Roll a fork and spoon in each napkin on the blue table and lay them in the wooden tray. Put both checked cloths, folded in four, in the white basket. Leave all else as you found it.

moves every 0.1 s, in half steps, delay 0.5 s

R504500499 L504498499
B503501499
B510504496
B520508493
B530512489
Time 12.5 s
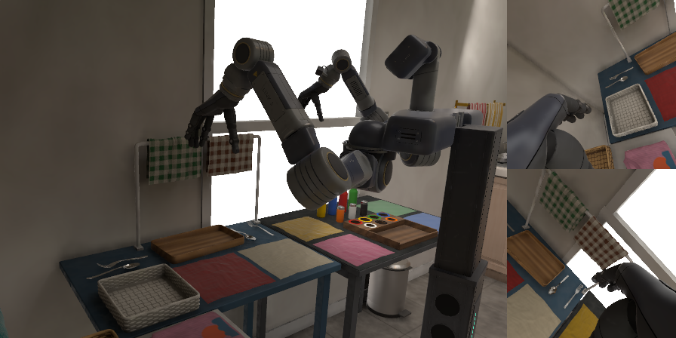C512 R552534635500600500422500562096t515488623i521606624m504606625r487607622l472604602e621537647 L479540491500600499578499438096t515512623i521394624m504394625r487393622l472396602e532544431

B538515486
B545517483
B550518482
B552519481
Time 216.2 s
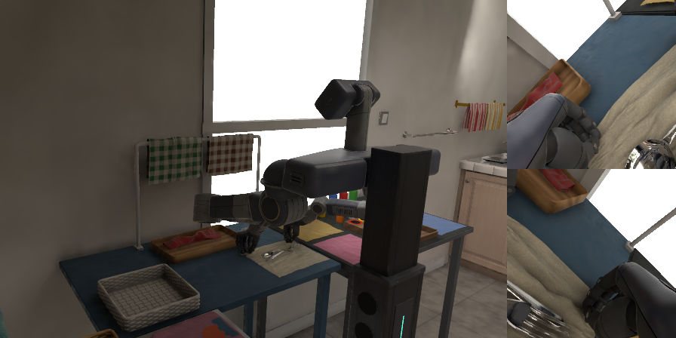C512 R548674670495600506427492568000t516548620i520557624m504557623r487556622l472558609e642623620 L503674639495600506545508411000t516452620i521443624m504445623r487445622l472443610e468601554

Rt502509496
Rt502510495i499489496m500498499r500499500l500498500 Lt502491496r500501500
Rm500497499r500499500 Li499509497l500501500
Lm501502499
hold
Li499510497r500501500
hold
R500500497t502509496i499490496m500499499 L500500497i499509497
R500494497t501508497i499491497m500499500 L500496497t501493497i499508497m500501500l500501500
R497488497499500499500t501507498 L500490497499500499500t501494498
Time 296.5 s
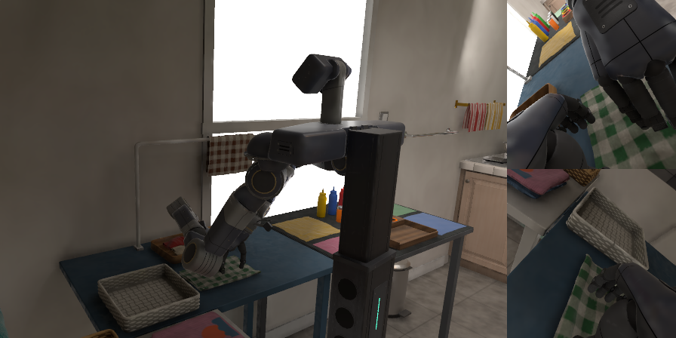C512 R486665583499600499417498445062t515508624i521585625m504585625r487586622l472588610e545571653 L464665604501600501424502436063t515492624i521415625m504414625r487414622l472412609e468626519

hold
hold
hold
hold
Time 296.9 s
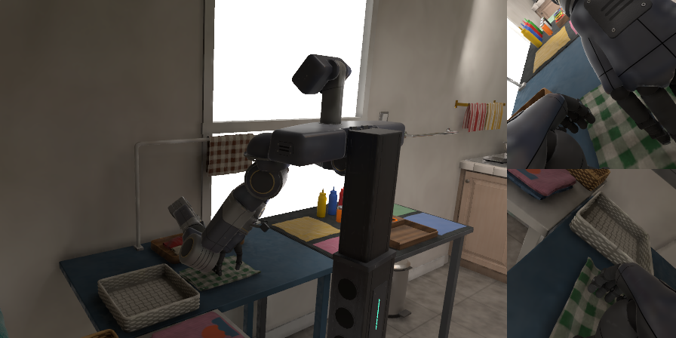C512 R484666582499600499420498440062t515508624i521585625m504585625r487586622l472588610e539566649 L465666607501600501420501440063t515492624i521415625m504414625r487414622l472412609e466624522

R503498500
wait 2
R504500499
L502500499
R502504499 L502504499
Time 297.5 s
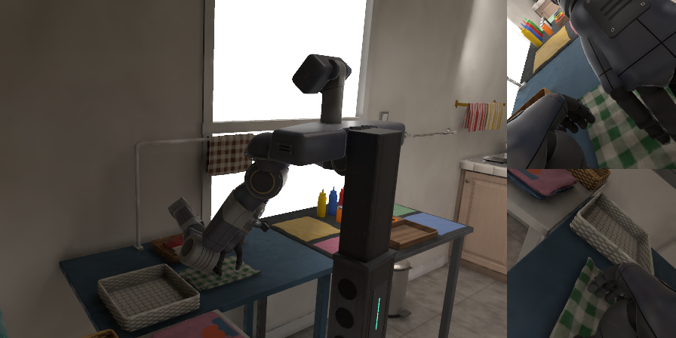C512 R484666583499600499420498440062t515508624i521585625m504585625r487586622l472588610e540566649 L465666607501600501420501440063t515492624i521415625m504414625r487414622l472412609e466624522

R502510499 L502510499
R502516499 L503516497
R503522500 L504520499
R503524500 L503522500
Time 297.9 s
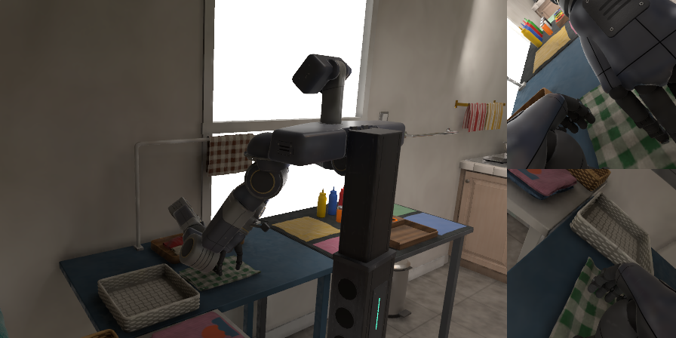C512 R484666583499600499420498440062t515508624i521585625m504585625r487586622l472588610e540566649 L465666607501600501420501440063t515492624i521415625m504414625r487414622l472412609e466624522

R503522500 L503522500
R502518499 L503518497
R502512499 L503512497
R502506499 L502508499
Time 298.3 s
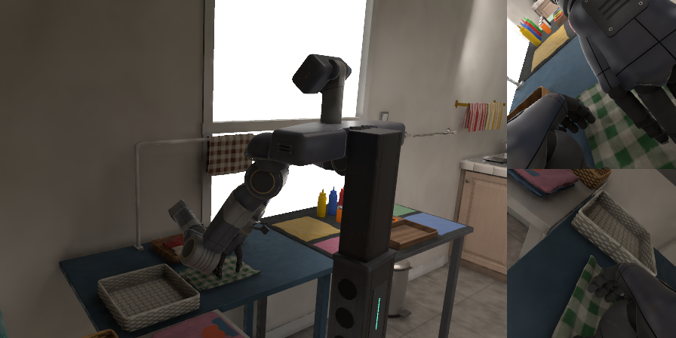C512 R484669583499600499420498440062t515508624i521585625m504585625r487586622l472588610e540569649 L465669607501600501420501440063t515492624i521415625m504414625r487414622l472412609e467625522

R503506500
Lt501499500
Lm501500500
Rt501502500r500497500l500497500 Lt501498500i500501500r500503500l500503500
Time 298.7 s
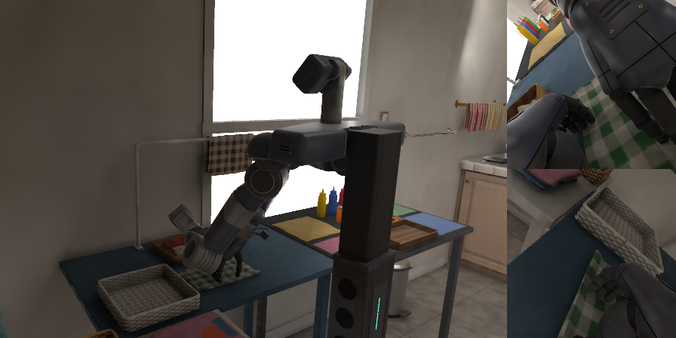C512 R484673583499600499420498440063t515508624i521585625m504585625r487586622l472588610e540574649 L466673607501600501420501440063t514492624i521415625m504414625r487414622l472412609e468626522

Rt501507500i500497500m500498500r500494500l500494500 Lt501492500i500504500m500502500r500506500l500506500
R503506500500500503500t501513500i500494500m500497500 L500508497t501487500i500507500m500504500
Rt501517499i500492500m500496500 L500508497500500497500t501483499i500508500m500505500r500504500l500503500
R503508500t501517499i500493500m500496500r500498500l500498500 Lt501483499i500507500m500505500r500503500l500502500
R501508502t501515498i500493499m500495499r500496500l500496500 L502510499502500496500t501485498i500507499m500506499r500505500l500504500
R501508502497500503500t501510499m500495499r500494500l500495500 Lt501492499r500506500l500506500
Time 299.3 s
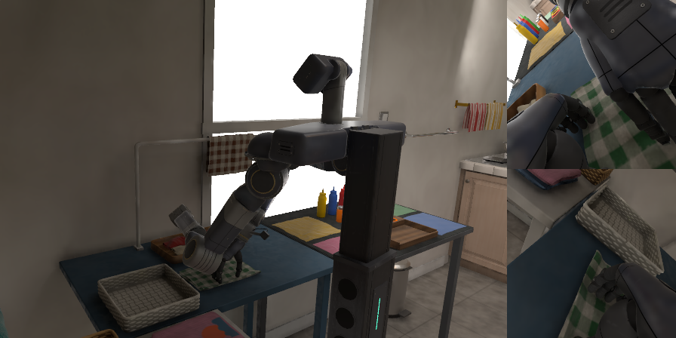C512 R484673583499600499420499440063t515508624i521585625m504585625r487585622l472586610e540573649 L466673607500600501420501440063t515493624i521415625m504415625r487415622l472414609e468626522

Rt501505500m500495500r500494500l500494500 Lt501497500m500504500r500506500l500506500
Rt501501500r500495500 L503508497t501500501i500501500m500503501r500505500l500505500
Rt500498501i500500501m500499501r500499500l500499500 Lt500502501i500500501m500501501r500501500l500501500
Rt500495501i500501500r500501500l500502500 Lt500504502i500499501r500498500l500498500
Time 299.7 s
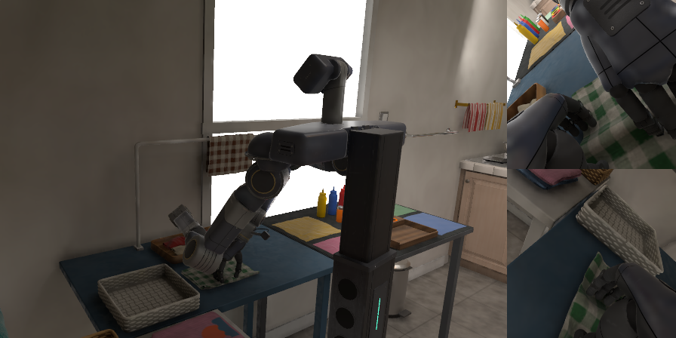C512 R485673583498600499420498440045t515520624i521578625m504581625r487580622l472581610e541574649 L465673607501600501420501440043t515479623i521423625m504420625r487421622l472419609e468626522

R503508500498500501500t500493502i500502501r500503500l500503500 L502510499502500496500t500506501i500498500r500496500l500496500
Rt500495501i500501500r501500500l501500500 L500510497t500504501i500499500r500499500l500499500
R504508502500500503500t500496501r500498500l501498500 Lt500505501m500502500
Rt501502501i500497500m500498500r500495500l500495500 Lt501503501i500502500m500503500r500502500l500502500
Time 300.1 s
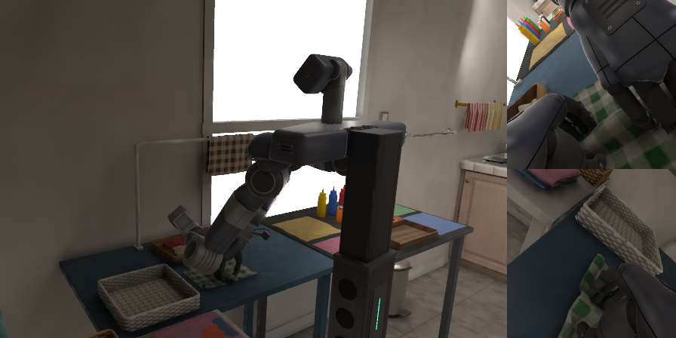C512 R485673583498600498420497440035t515525623i521574625m504576625r487573622l472575610e542575650 L465673607502600502420502440035t515476623i521427624m504424625r487427622l472425609e468626522

R504508502498500501500t501507499i500494499m500496499 Lt501499501m500501500r500504500l500504500
Rt501510498i500493499m500496499 L500510497t501493499i500505499m500502499r500504500
R501508502498500501500t501510498i500493499m500496499r500498500l500498500 L500510497500502497500t502488498i500506499m500503499l500503500
R500508500497500503500t501508499m500497500r500498500l500498500 L500510497502502496500i500506499r500502500l500502500
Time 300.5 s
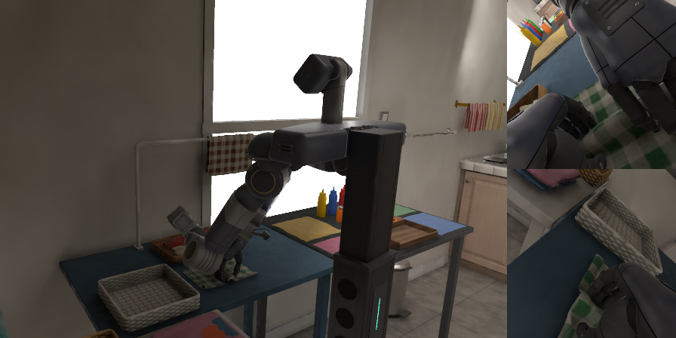C512 R485673583497600498420496440036t515524623i521575625m504576625r488574622l472577610e543576651 L465673607503600503420504440036t514476623i521425625m504424625r487425622l472423609e469626522

Rt501505500i500496500m500497500r500497500l500497500 Lt501491499m500503500r500502500l500502500
Rt501503500i500496500m500497500r500497500l500497500 Li500504499m500503500r500503500l500503500
Rt500503500m500497500r500497500l500496500 Lt500496500i500504500m500503500r500503500l500503500
Rt500503500i500496499m500497500r500497500 L503506497502500499500m500503500r500503500l500503500
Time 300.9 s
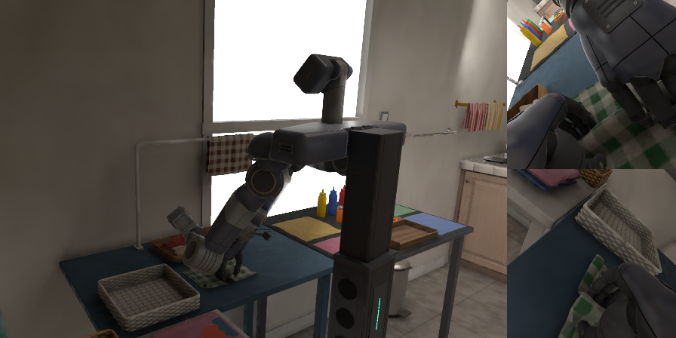C512 R485673583496600498420496440028t515529622i521570625m504572625r487570622l472572610e543576651 L465673607503600503420504440033t515475623i521428625m504426625r487429622l472427609e469626522

R503504500498502501500t500503500i500496499m500497500r500497500l501497500 Lt501497499i500504500m500503500r500503500l500503500
R504504502t500503500i500496499r500497500l501497500 Lt501497499m500503500r500503500l501503500
Rm500498500 L502506499499500498500t501497499i500504499l501503500
Rt500500501i500498500r500498500l500498500 Lr500502500
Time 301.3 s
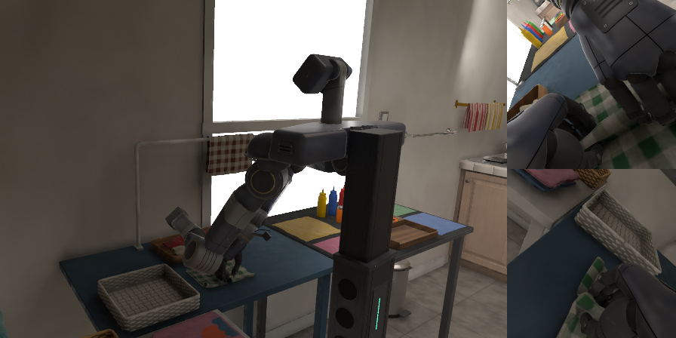C512 R485674583495600496420494440015t516537621i521566624m504569624r487567622l472569610e544578651 L465674607504600504420505440017t516464621i521433624m504430624r488431622l472429609e469626522

Rt500497501i500499500r500498500l500498500 Lt500498500m500502500
Rt499495502i500500501m500499501r500498500 Ll500501500
Rr500498500l500498500 Lt500497500i500503500r500501500
Rt500502500i500497500m500498500 Lt501494498i499504499m500503500
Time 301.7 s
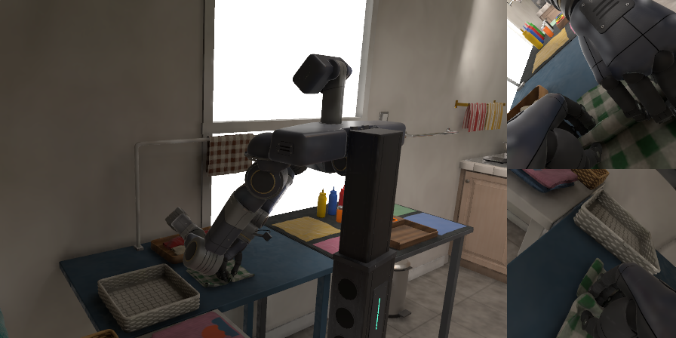C512 R485674583494600495420493441009t516540621i521562624m504565624r487564622l473566610e546579652 L465674607505600505420507440011t516461621i521436624m504433624r488435622l472433609e469626522

Rt501509497i499493498m500496499r500498500l500498500 L500504497t501494498i499505499r500501500l500501500
R503504500i499493498m500496499 Lt501494498i500505499m500504500r500502500l500502500
Rt501508497i500493498m500496499r500498500 Li500505499
R503502500l500499500 L499502498t501494498
R503500500t501508497 Li500505499m500503500r500501500l500501500
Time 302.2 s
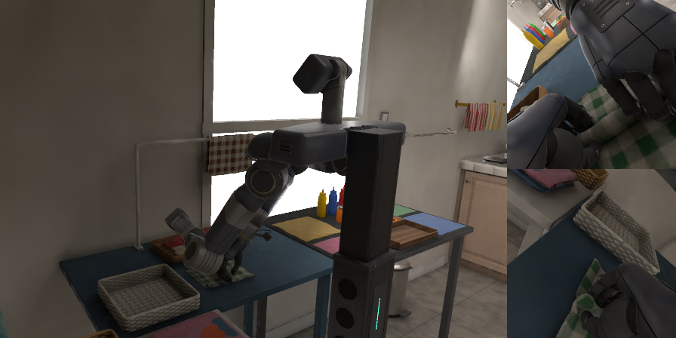C512 R485674583494600495420493441008t516540622i521562625m504563625r487560622l473562610e546579652 L465674607506600504420507440007t516459621i521438624m504435624r488437622l473436609e469626522

Ri499493498r500499500l500499500 Lr500501500
Rm500497499 Ll500501500
Rl500499500 Lt501493498i499506498m500503499r500501500l500501500
Rt501508497i500493498m500497500r500499500 Lr500501500l500501500
Lm500503499l500501500
Rt501509497l500499500 L500502497r500501500l500501500
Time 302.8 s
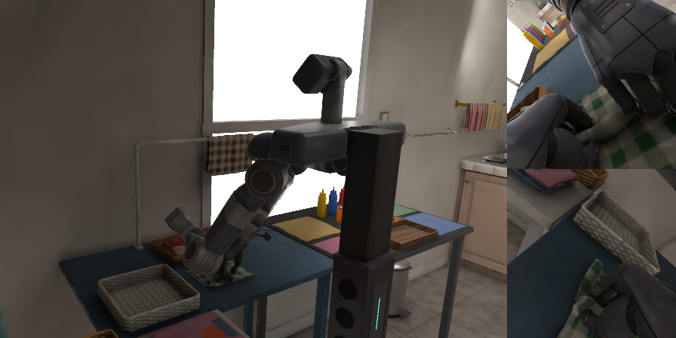C512 R485674583494600495420493441001t516543621i520559624m504560624r487558622l473560610e546579652 L465673607506600504420507440003t516457621i521440624m504438624r488440622l473438609e469626522

R502498499i500492498r500499500 L500500497i500507498r500501500
R502494499m500497499 L500496497m500503500
R502490499t501510497r500498500l500499500 L500490497
R502486499t501510496i499492497m501496499l500498500 L502486499t501493497r500501500l500501500
R502482499 L502482499t501492497i500507498m500503499
R502482499t501511496i499491497r500499500 L502482499
L502488499r500501500l500501500
R503496497
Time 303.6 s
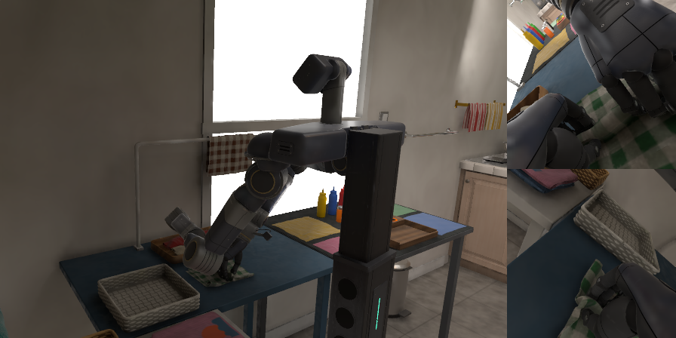C512 R485673583495600496420493440001t516543622i521559625m504559624r487556622l472558610e546578652 L465673607506600504420507440001t516456621i521440624m504439624r488442622l473440609e469626521

Ri500490497m500496499r500499499l500499500 Li499508498m500503499
hold
Rt501511495 L502498499t501491497
R502494499t501512495i499489496m500495498r500499500 L502494499r500501500l500501500
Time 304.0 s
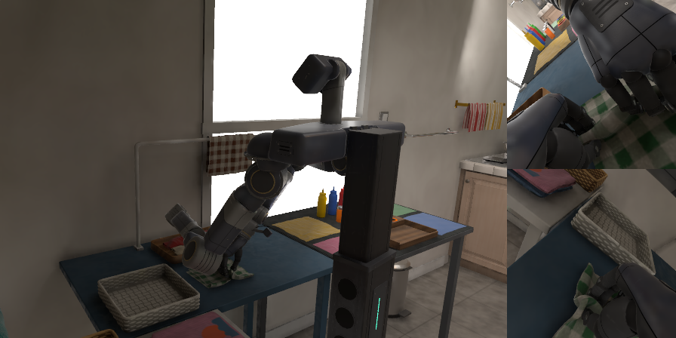C512 R485670583494600496420493440000t516543622i521559625m505558625r487555622l472556610e546575653 L465670606505600504420507440001t516456621i521441624m504440624r488443622l473441609e468626521

R502488499 L500486500t501490496i500508497m500503499
R502482499500498503500 L500480500
R502476499 L503476500t501490496i500509497r500501500l500501500
R500472497498500501500 L502474499
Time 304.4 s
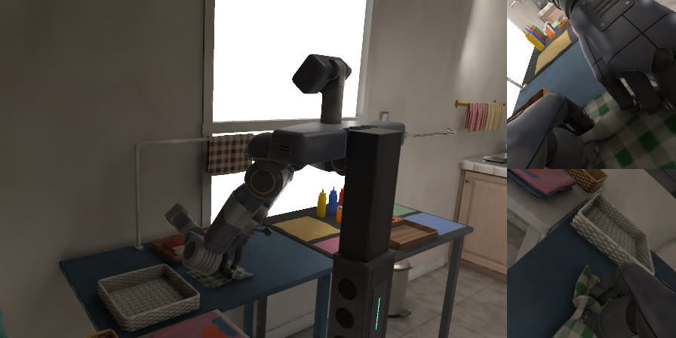C512 R485669583495600496420493441000t516543622i521559625m504558625r487554621l472556610e546575653 L465669606505600504420507440001t516457621i520441625m504441624r488443622l473441609e468626521

R500470497498502501500 L502470499500500503500
R502468496500500503500 L502466499
R500466497500500503500 L500464500498500501500
R500464497497500503500 L499464498e481486502
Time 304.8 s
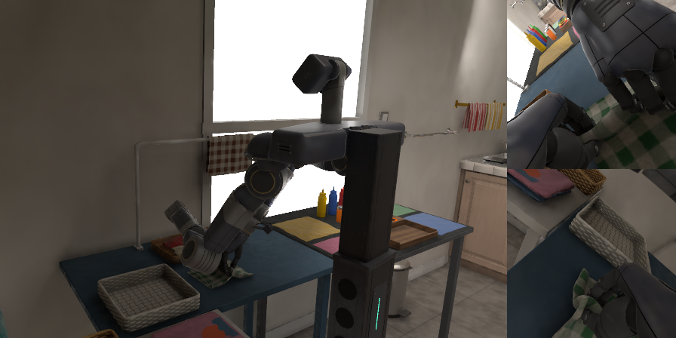C512 R485666583493600495421492440000t516543622i520559625m504557625r487554622l472555610e546572654 L465666607505600504420507440000t516456622i521441625m504441624r488444622l473442609e467625522

R500464497 L500464497
R499464496498500501500 L500464497498500501500
R499464496500500503500 L500464497
R499466496498500504500 L500466497
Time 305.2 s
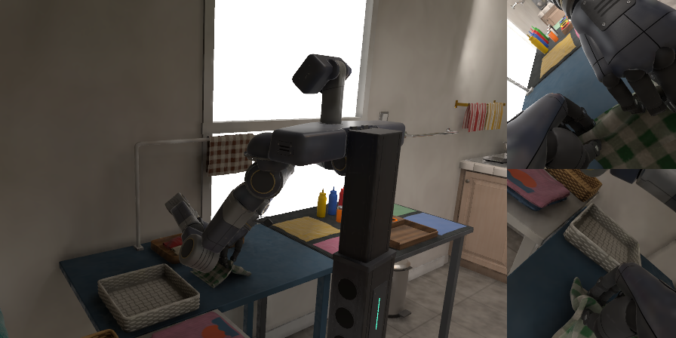C512 R484659582492600495420490440000t516543622i520559625m504557625r487554622l472555610e547568654 L465659606504600503420505440000t516456622i521441625m504441624r488445622l473443609e466624522

R499470496 L502468499
R500474497 L502472499
R500476497498500501500 L500476497498500501500
R500480497e494468492 L500480497
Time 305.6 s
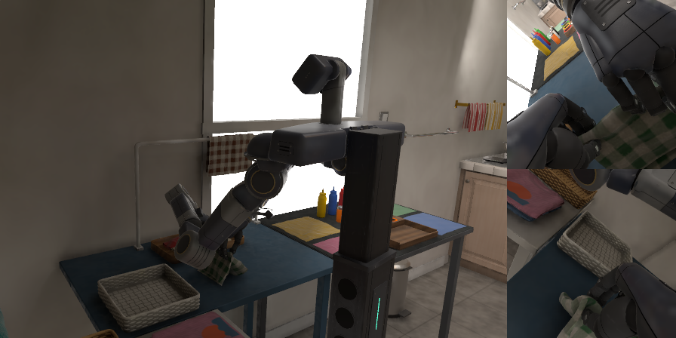C512 R484652582491599493420489440000t516543622i520559625m504557625r487553622l472555610e547562655 L464652606503600503420504440000t516456622i521441625m504441624r488445622l473443609e463622522

R500484497e494474492 L502484499
hold
L502496499
R503498500 L500498500
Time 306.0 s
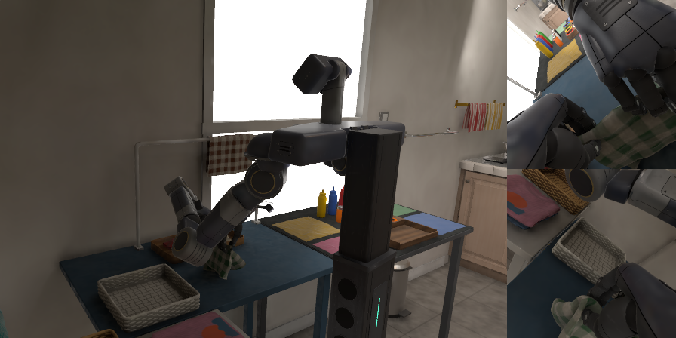C512 R483646582489599492421487441000t516543622i520559625m504557625r487553622l472555610e548557654 L464646606503600502420504440000t516456622i521441625m504441624r488445622l473443609e461620523

hold
hold
hold
hold
